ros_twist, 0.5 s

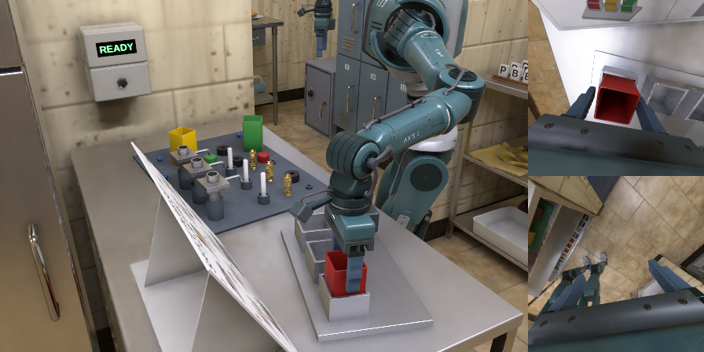R 332 -380 1088, 0 0 -100, 0 -100 0, 110. L 135 774 975, 0 0 -100, 39 -92 0, 70. Base. Camera 102 1427 1475, 22 -87 -45, -97 -24 -2

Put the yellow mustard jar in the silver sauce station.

right_twist: {linear: {x: 0.000, y: 0.000, z: 0.000}, angular: {x: 0.00, y: 0.00, z: 0.00}}
right_gripper: {position: 0.110}
left_twist: {linear: {x: 0.012, y: -0.012, z: 0.087}, angular: {x: 0.00, y: 0.00, z: 0.01}}
left_gripper: {position: 0.070}
cmd_vel: {linear: {x: 0.000, y: 0.000}, angular: {z: 0.000}}
